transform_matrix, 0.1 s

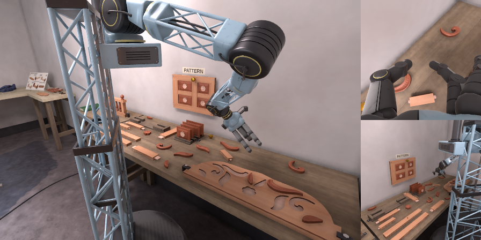R 654 44 127, 71 1 -70, -17 -97 -18, 43, tips 0 -34 176, 30 124 157, 0 32 178, -30 125 157. Camera 85 -830 584, 20 92 -35, 98 -22 -2
matrix: 0.681 -0.167 0.713 0.654 -0.243 -0.970 0.005 0.044 0.690 -0.177 -0.701 0.127; gripper: 0.043; thumb: 0.000 -0.034 0.176; index: 0.030 0.124 0.157; middle: 0.000 0.032 0.178; ring: -0.030 0.125 0.157

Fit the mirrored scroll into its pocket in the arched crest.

matrix: 0.682 -0.423 0.597 0.637 -0.508 -0.861 -0.031 0.089 0.527 -0.282 -0.802 0.120; gripper: 0.042; ring: -0.030 0.124 0.157
